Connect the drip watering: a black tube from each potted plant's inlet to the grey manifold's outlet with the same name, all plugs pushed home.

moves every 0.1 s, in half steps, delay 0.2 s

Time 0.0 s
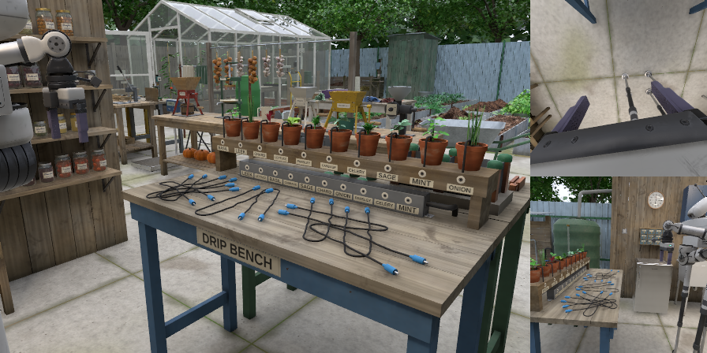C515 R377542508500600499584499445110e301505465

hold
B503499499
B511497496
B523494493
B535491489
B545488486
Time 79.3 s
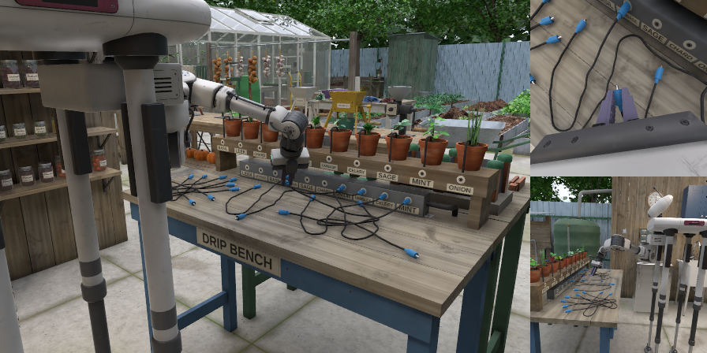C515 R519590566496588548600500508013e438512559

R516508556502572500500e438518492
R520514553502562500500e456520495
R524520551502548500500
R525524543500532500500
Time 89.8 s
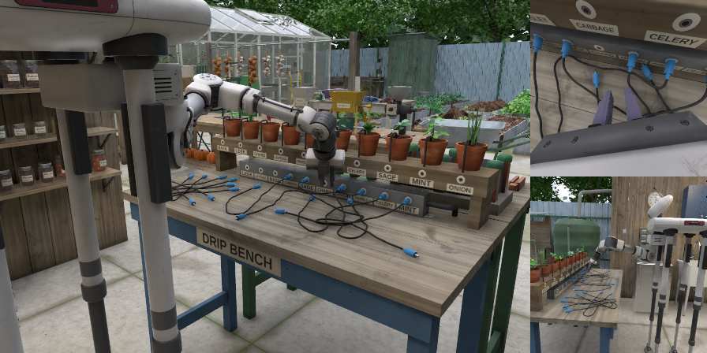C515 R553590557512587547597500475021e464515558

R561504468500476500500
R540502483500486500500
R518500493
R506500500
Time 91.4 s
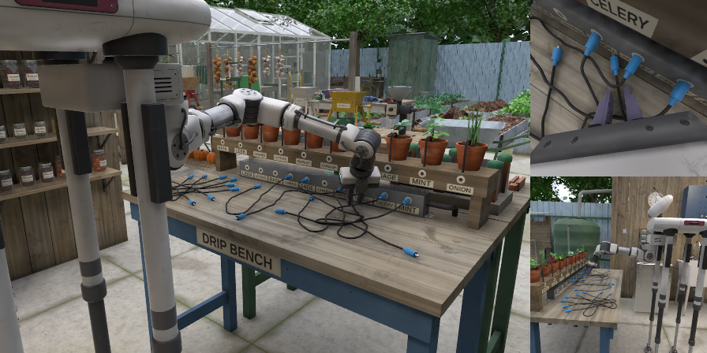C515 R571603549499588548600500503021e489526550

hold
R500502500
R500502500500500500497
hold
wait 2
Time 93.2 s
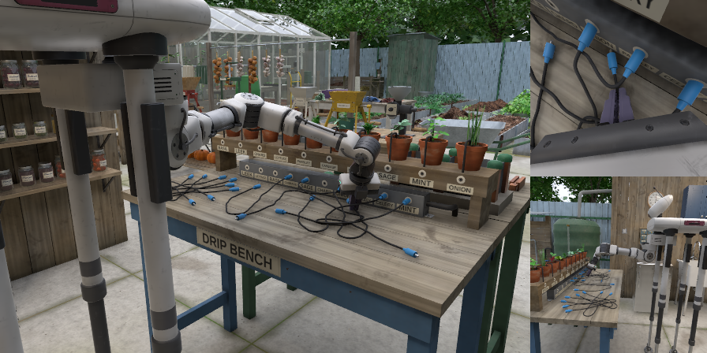C515 R571607550499588548600500503004e490529550

R498476494
R494466488
R491460480500504500500e490470500
R489458472500508500500e492466498
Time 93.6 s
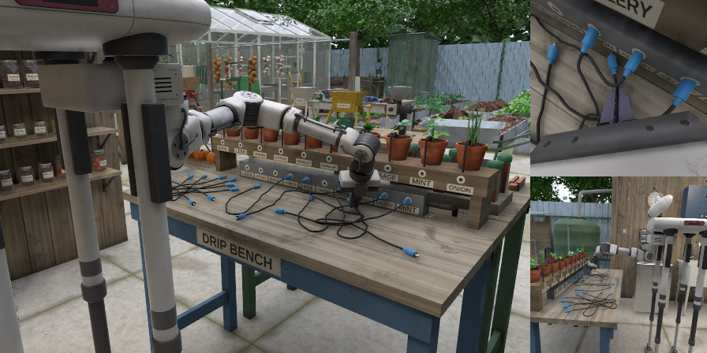C515 R571605549499588548600500502004e489528550

R491458464498514500500e488470500
R493462454498522502500e488474500
R504470444498532502500e494478498
R516480433498542502500e502486496
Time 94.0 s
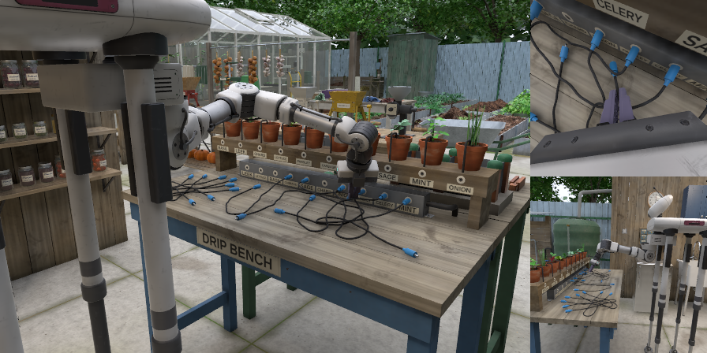C515 R568595542503588548600500494005e487521550

R526488423496550502500e508492494
R529494415494556502500e510498494
R529494407492560504500e512502494
R529496395490564506500e518506491
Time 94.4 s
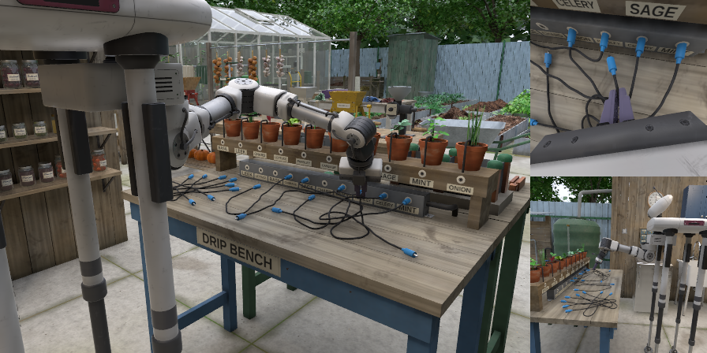C515 R573592530517588544593500463005e487518550

R540504419496562502500e520512491
R548522429496562502500e524524491
R550526430496564504500e528528489
R548526433496564504500e526526489
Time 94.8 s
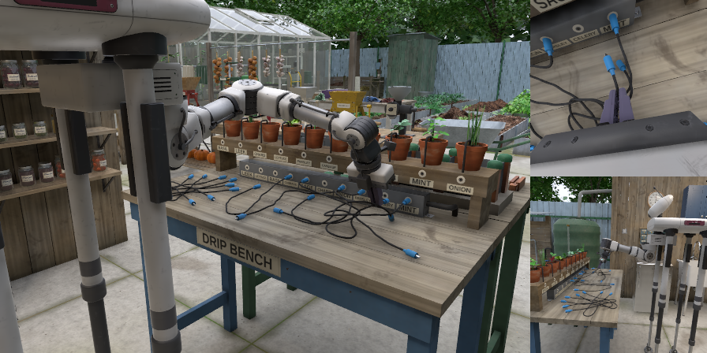C515 R580592511531590529567501425005e490519548

R542532441496558504500
R537536453498548502500
R525536469498532500500
R515532480500520500500
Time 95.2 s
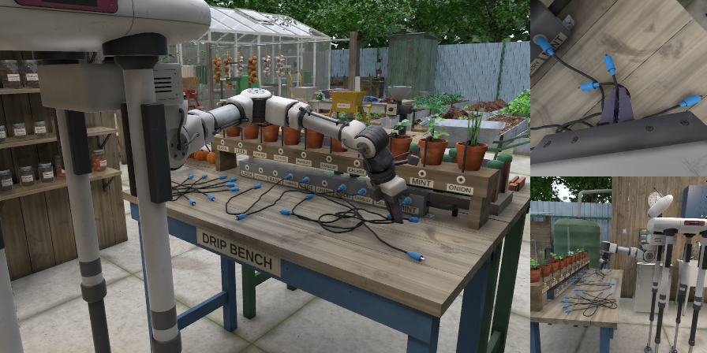C515 R590599498537592511528500404005e496525545

R508524490500510500500
R504516496
R500508500
R500504502500500500500
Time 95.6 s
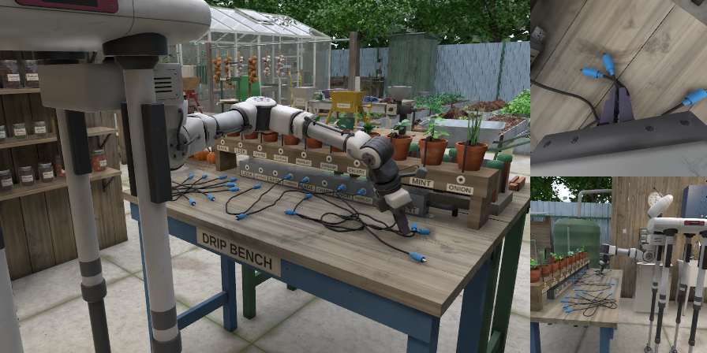C515 R593605494538592506515500401005e499531544

hold
R500500500
hold
hold
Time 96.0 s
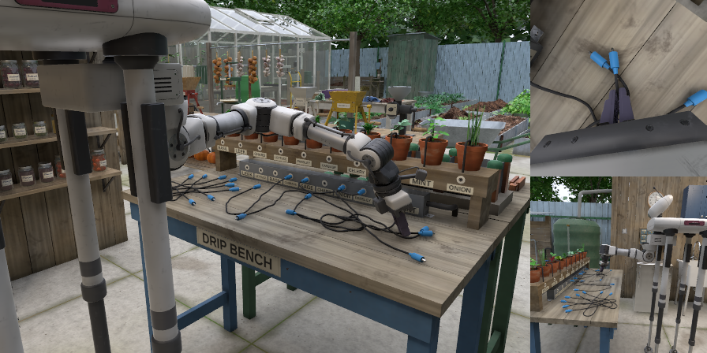C515 R593605494538592506514500401005e499532544

hold
R500500500500500500518
hold
hold
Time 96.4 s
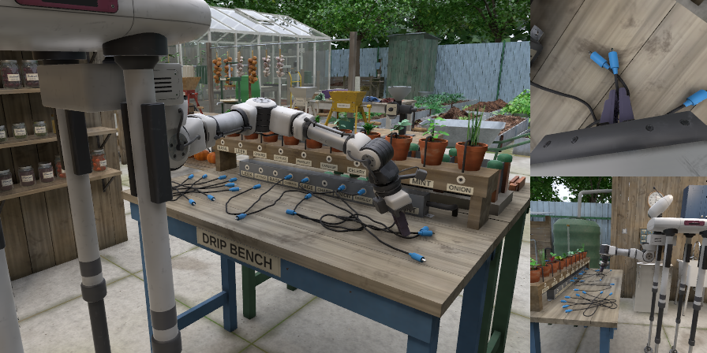C515 R593605494538592506514500401005e499532544

hold
hold
hold
R500498500e498490500
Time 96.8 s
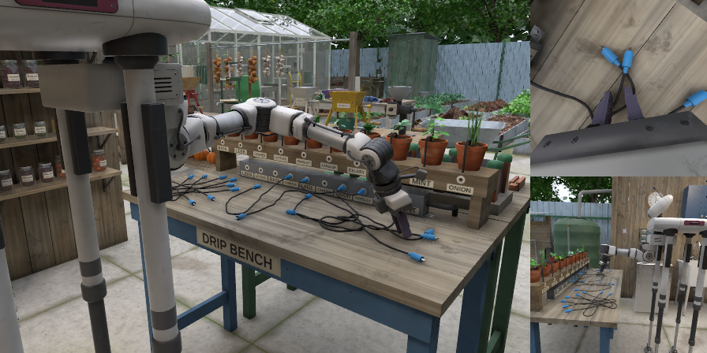C515 R592605494538592506514500401023e499531544

R498490500500500498500
R498478498
R496464498500500496500
R492454498500500496500
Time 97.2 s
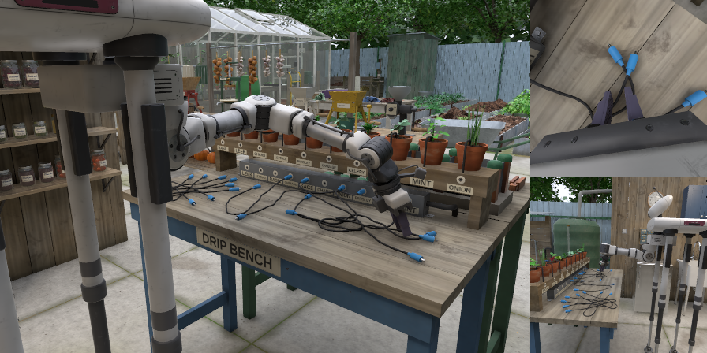C515 R592604494539592506514500401023e499530544

R490448498500500496500
R492450498500500496500e486468504
R494460500502500496500
R496474500
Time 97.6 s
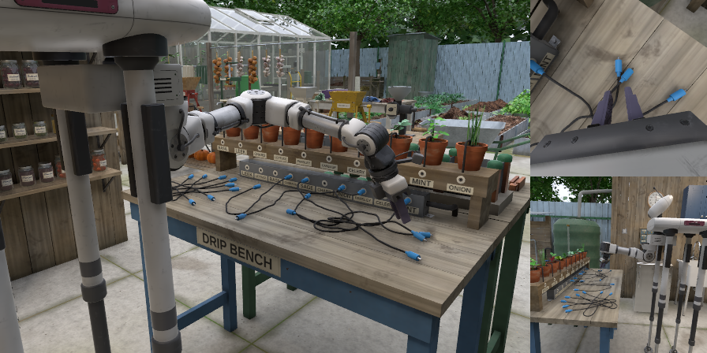C515 R591594493542591506514500401023e496526545

R498488498
hold
R500500500
hold
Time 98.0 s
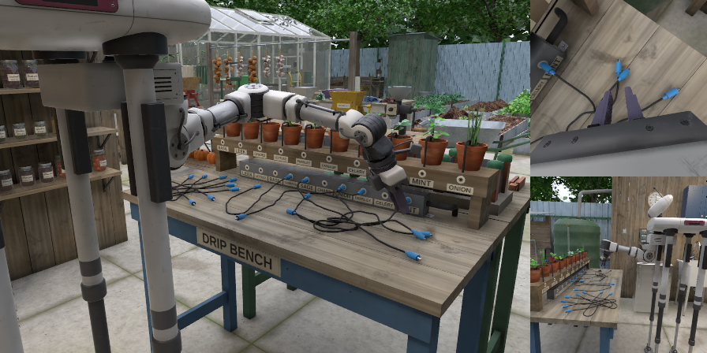C515 R590589493543590506514500401023e495522546

hold
R492502512500496500509
R483502529500490498500
R468502553500480498500e461496523
R452504575500472498500e443488530
R441504592500466498500e429486534
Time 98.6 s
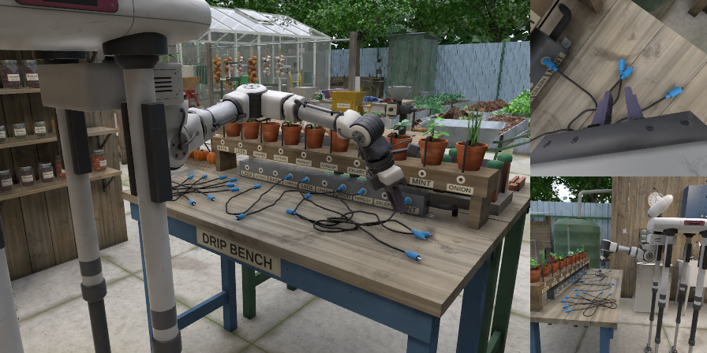C515 R588589496543590508518500402023e493522547

R433504602500462498500e425490532
R431504606502460498500e421492530
R429504606502460498500e421490524
R429502606502462498500e421490520
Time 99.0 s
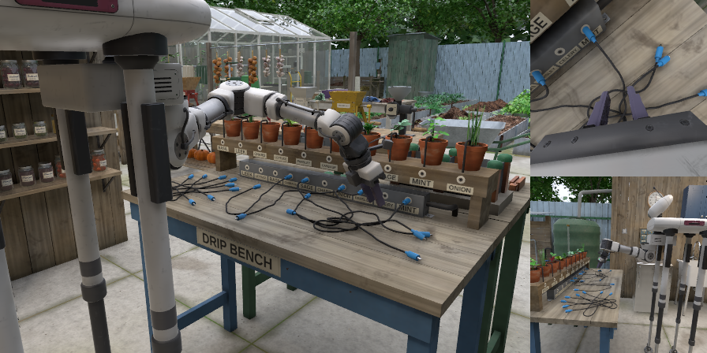C515 R576590515541589518541500409032e478519554

R429502608502460498500e422492516
R429502606502460498500e424492512
R429502606502460500500e430494508
R429504604502460500500e434496506
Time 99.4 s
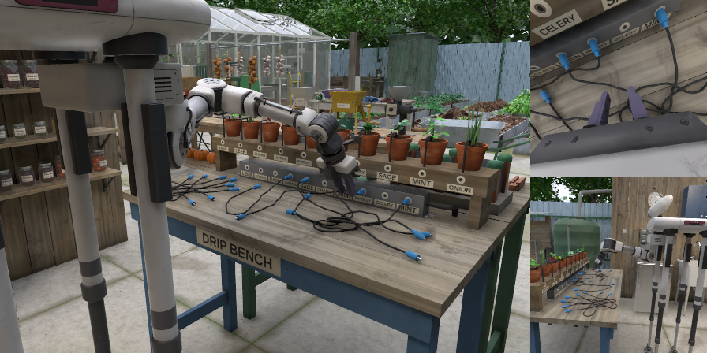C515 R563590535537588529563500422032e461518559

R429510602502462498500e442500502
R435516594504466498500e448506502
R444518582504470500500e462508501
R460516557502478500500e476508501
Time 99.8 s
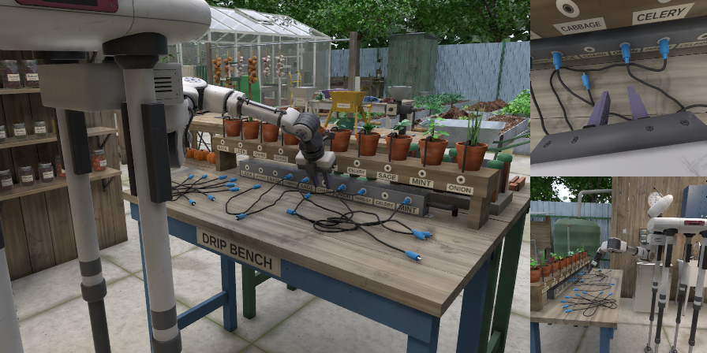C515 R546592561526587541585499447032e446517560

R475512535500486500500e488504500
R488506516e496504500
hold
R502500500
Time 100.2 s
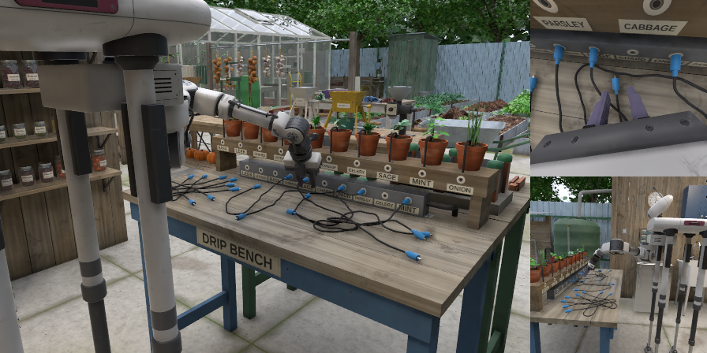C515 R537595574519587546593500462032e440519560

hold
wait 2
R500498500
R500494500500500500469
R500492500
